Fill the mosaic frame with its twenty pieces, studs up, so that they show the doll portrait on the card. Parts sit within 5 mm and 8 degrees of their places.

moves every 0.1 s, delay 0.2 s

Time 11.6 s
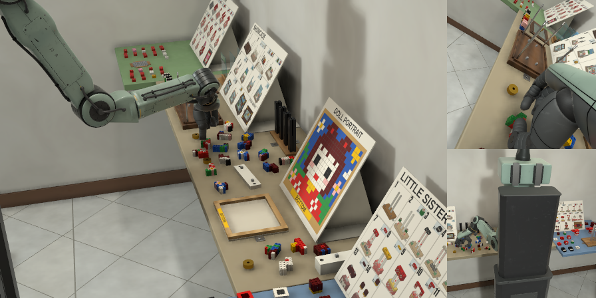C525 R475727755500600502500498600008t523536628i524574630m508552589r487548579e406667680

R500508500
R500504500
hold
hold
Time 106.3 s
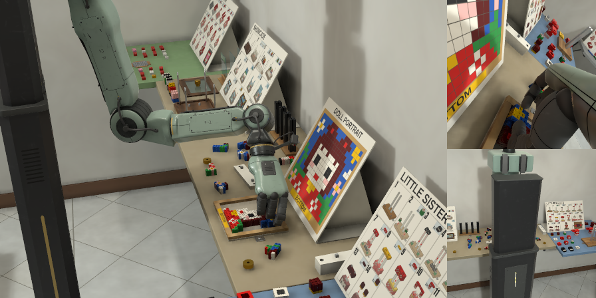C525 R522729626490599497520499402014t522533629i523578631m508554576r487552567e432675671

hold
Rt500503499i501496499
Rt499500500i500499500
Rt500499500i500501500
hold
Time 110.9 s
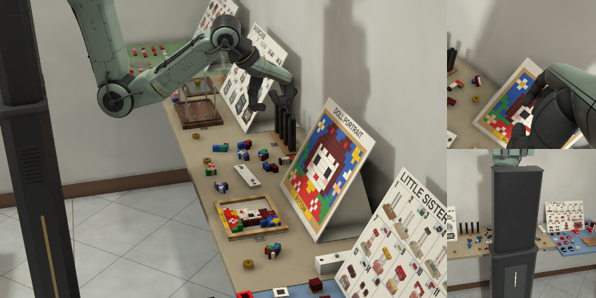C525 R526668666500600500596500529020t522529628i523583631m508553590r487549580e426654671

hold
hold
hold
hold
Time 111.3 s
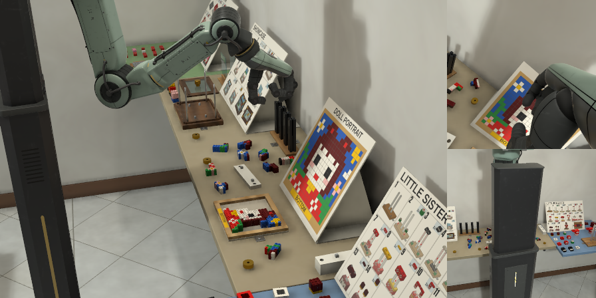C525 R526665666500600500596500529020t522529628i523583631m508553590r487549580e425650671

R501498500500497500500
R502499501500492500500
R503507502499483499500
R505516505498475499500
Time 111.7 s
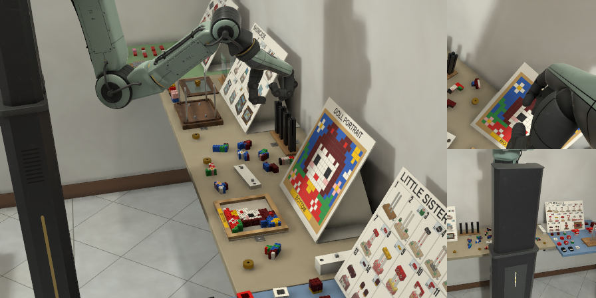C525 R526665667500600500594500535020t522529628i523583631m508553590r487549580e427650671

R505520511498468498500
R504521518499464498500
R504520524499464498500
R503519530499464498500
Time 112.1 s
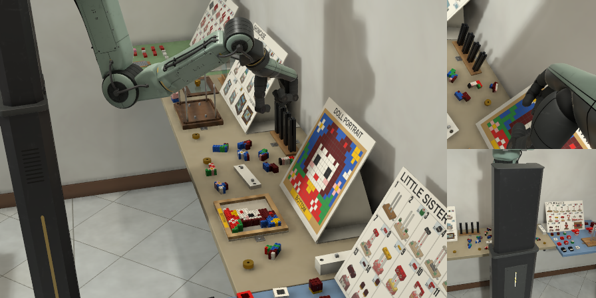C525 R528673671504600497568499574020t522529628i523583631m508553590r487549580e433649669

R501519536500463497500
R501521540501463497500
R500527542501464497500
R499534542501467498500
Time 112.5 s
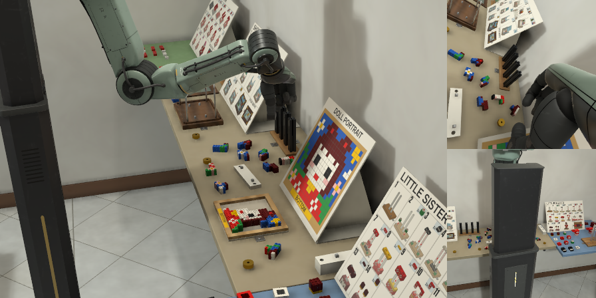C525 R530683687509600500517499599020t522529628i523583631m508553590r487549580e442647669

R499541537501473498500
R499546529501479498500
R498548520501485498500
R499546512501489499500
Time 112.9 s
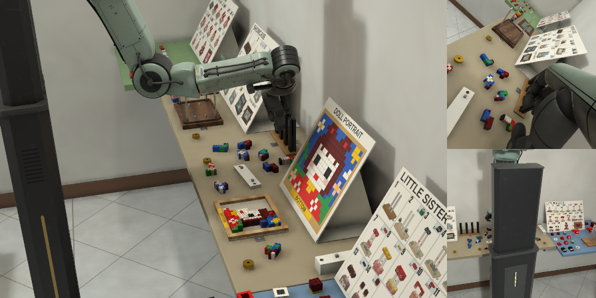C525 R530701703511599505474498597020t522529628i523583631m508553590r487549580e451644674

R499541506500493499500
R500535503500497499500
R500528501
R500521500500500499500
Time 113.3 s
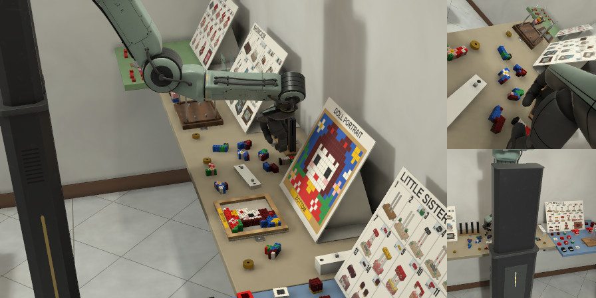C525 R530721707511599507462498593020t522529628i523583631m508553590r487549580e457641675

R499511500
R500503500
hold
hold
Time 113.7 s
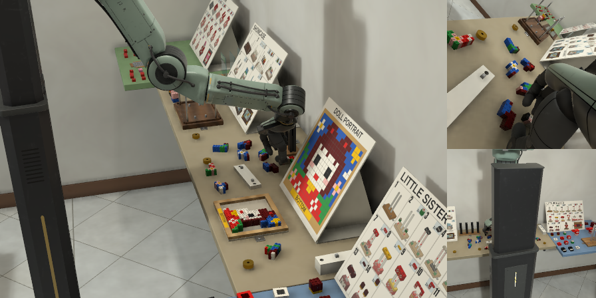C525 R529725707511599507462498593020t522529628i523583631m508553590r487549580e458641675

R500505500
R500511500500499500500
R500513500
R500512500
R500508500
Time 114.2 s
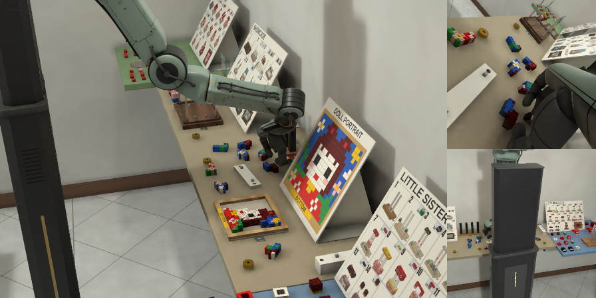C525 R529729707511599507462498592020t522529628i523583631m508553590r487549580e460639675

R500504500
hold
hold
hold
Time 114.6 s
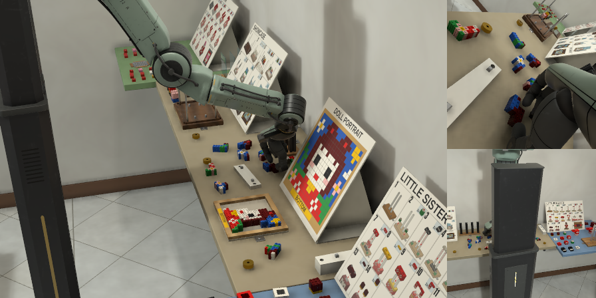C525 R529732707511599507462498592020t522529628i523583631m508553590r487549580e462639675

hold
Rt500503500i500496499
Rt501505500i501495499
Ri501495500
Rt500503500i500495500
Rt500497500i499500500
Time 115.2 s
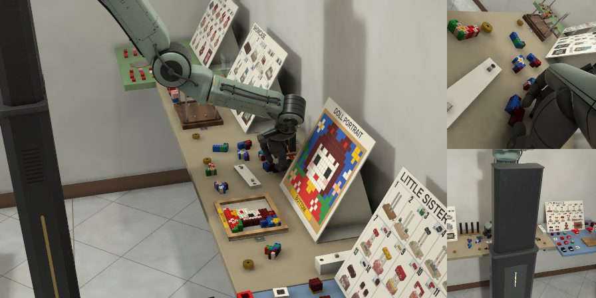C525 R529732707511599507462498592014t522533628i523579630m508553590r487549580e462639675

Rt500500499i500498499m500500499r500500499
Rt500502499i500497498m500499496r500500496
Rt500506499i501494498
Rm500500496r500500496
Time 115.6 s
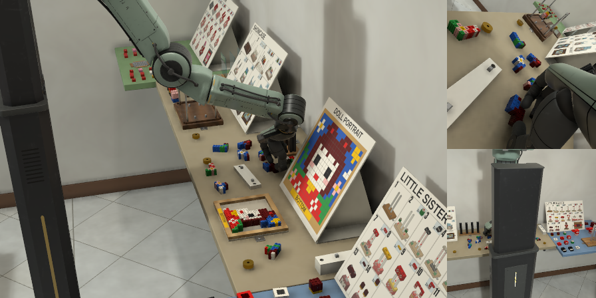C525 R529732707511599507462498592014t522532628i523578630m508553588r487549578e462639675

Rt500506498i501493498m500500496r500500497
R500497500m500500496r500500497
R500490500m500500496r500500497
R500487499500506500500m500500496r500501497
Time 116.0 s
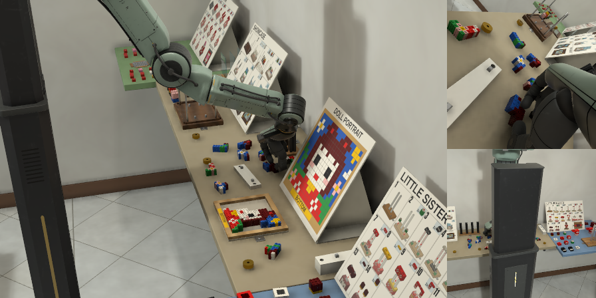C525 R529731707511599507462498592013t522533629i523578631m508552583r487549574e461639675

R498490497500516500500
R496494493500525500500m500500497r500501497
R494496488500533500500
R493496485500537500500m500501498r500501498
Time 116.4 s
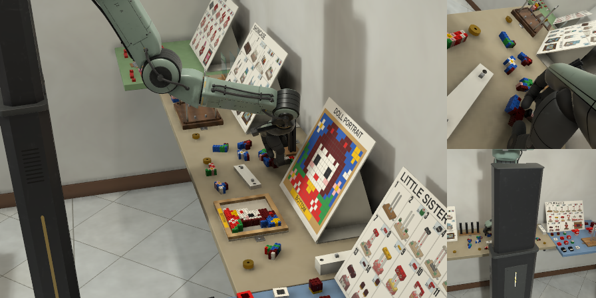C525 R529726705512599504483498599013t522533629i523578631m508552578r487550570e450644674

R493496482500538500500
R494496480500538500500
R494496479500538500500m500501499r500501499
R494496479500537499500
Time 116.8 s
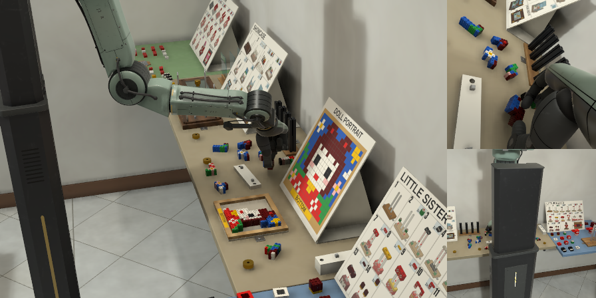C525 R526724697511599497540498592013t522533629i523578631m508553577r487551568e428650674

R494497480500534499500
R495498481499531499500
R496498481499528499500
R496498482499527500500
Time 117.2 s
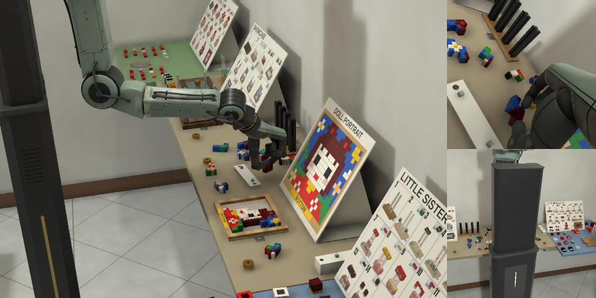C525 R523723688508599492581498559014t522533629i523578631m508554576r487552567e412651674

R496498482499526500500
R497498482499526499500
R497498481499526500500
R497498481499525500500
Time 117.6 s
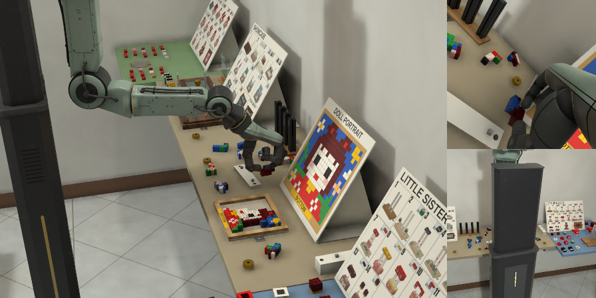C525 R521722680504599490597498522014t522533629i523578631m508554576r487552567e405651674

R497498480499526500500
R497499479499527500500
R497499477499528500500
R496499475499531500500
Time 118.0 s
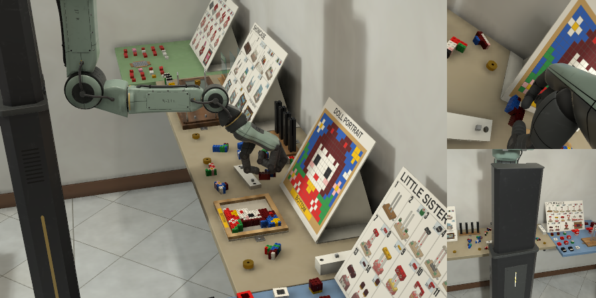C525 R519721671500599489598498482014t522533629i523578631m508554576r487552567e404651674

R496499473499533500500
R497499470499535501500
R497499469499537501500
R497501471499536501500
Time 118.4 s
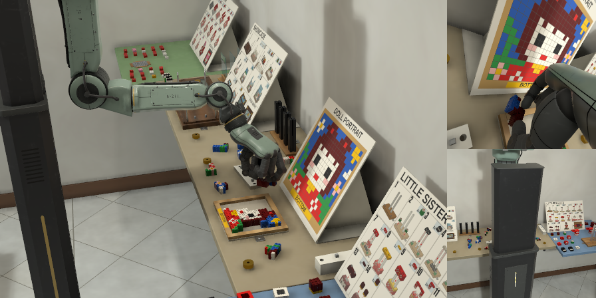C525 R517720659495599491578498437014t522533629i523578631m508554576r487552567e409651674

R498502473499534501500
R498502478499530501500
R499504484499524501500
R499507491499516501500
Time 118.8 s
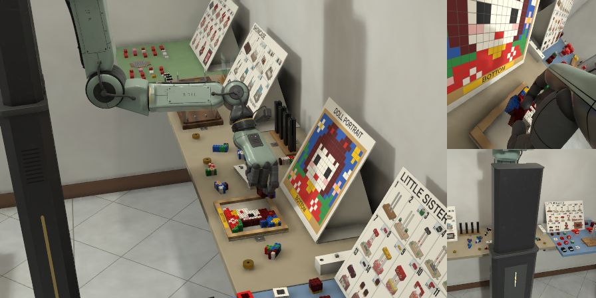C525 R516721648491600495537499407014t522533629i523578631m508554576r487552567e420651675

R500509496499508501500
R500507499
hold
R499500500
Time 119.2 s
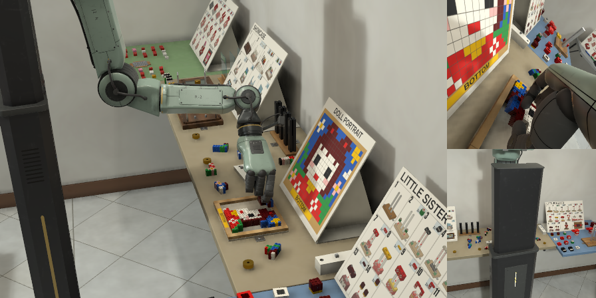C525 R515724645490599496522498402014t522533629i523578631m508554576r487552567e426650675

hold
hold
R500501500500501500500
R500502500500502500500
R500502500
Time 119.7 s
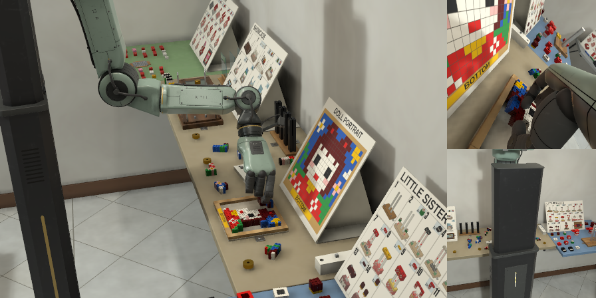C525 R515724645490599496521498402014t522533629i523578631m508554576r487552567e426650675

R500503500
R500505500
R500506500
R500504500
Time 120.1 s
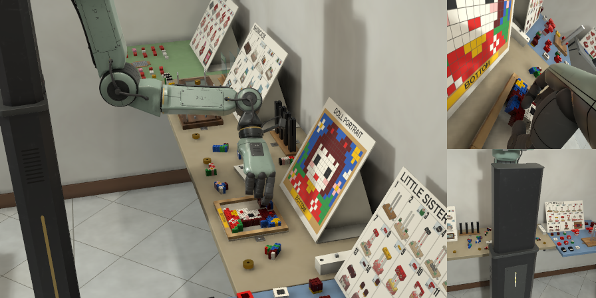C525 R515726645490599496520498402014t522533629i523578631m508554576r487552567e427650675

R500502500
R499502500
R499502500
R500503500
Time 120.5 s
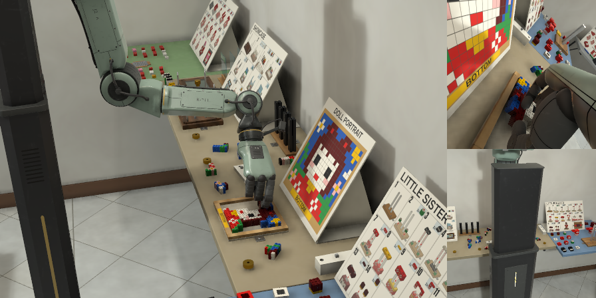C525 R515727645490599496520498402014t522533629i523578631m508554576r487552567e427650675

R500504500
R501503499
R502502498
hold
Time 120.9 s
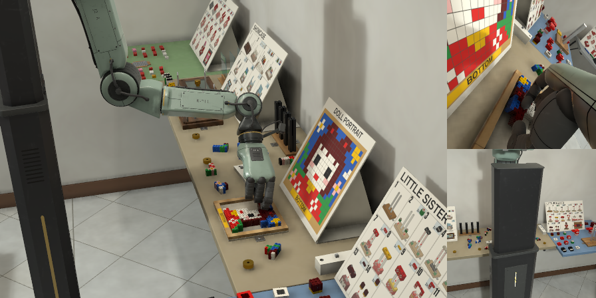C525 R515729645490599496520498402014t522533629i523578631m508554576r487552567e427650675

hold
hold
Rt500503499i500497499
Rt499500500i500499500
Rt500499500i500501500
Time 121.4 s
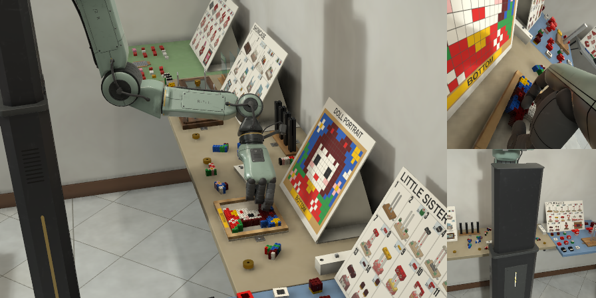C525 R515729645490599496520498402014t522533629i523578631m508554576r487552567e428650675

hold
Rt500496500i499506500m500499506r500498505
Rt500496500m500499507r500499506
Rm500500507r500499506
